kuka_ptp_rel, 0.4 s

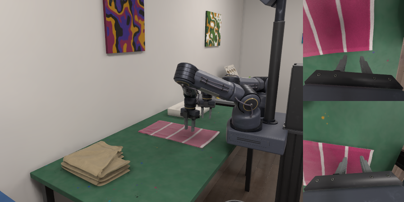R joints -72 101 -89 120 -94 -79 31, 376 -106 907, 1 -1 -100, -98 -21 0, 39. L joints 36 54 54 122 102 -63 -32, 378 161 905, 0 0 -100, -97 22 0, 39. Torso joints 586. Base. Camera -191 1393 1416, 55 -80 -24, -83 -56 -2

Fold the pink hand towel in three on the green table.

R: PTP_REL {A1 -0.13, A2 -7.81, A3 6.04, A4 1.60, A5 -3.67, A6 8.91, A7 1.95}
R: GRIP(39.4)
L: PTP_REL {A1 0.11, A2 -0.13, A3 -0.44, A4 1.59, A5 -0.86, A6 0.67, A7 3.65}
